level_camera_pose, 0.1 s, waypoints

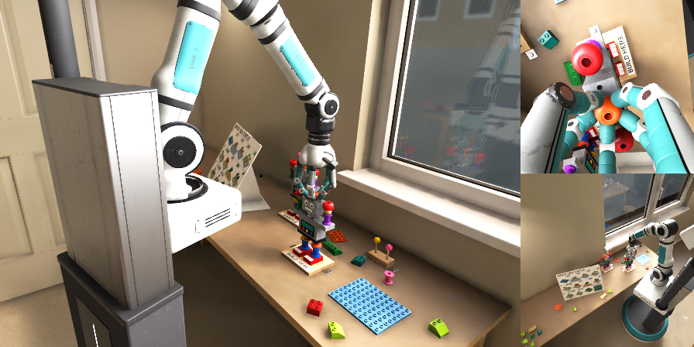R 161 398 909, -1 100 0, -76 0 65, 23, tips 0 -19 145, 20 -6 146, 12 17 146, -11 16 146, -18 -6 146. Base. Camera 619, 0 35 94, 100 -1 0
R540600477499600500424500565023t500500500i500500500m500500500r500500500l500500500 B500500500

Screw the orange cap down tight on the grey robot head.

R540599477499600500444500583009t500516490i476510484m484478483r515480484l524508484 B499499500
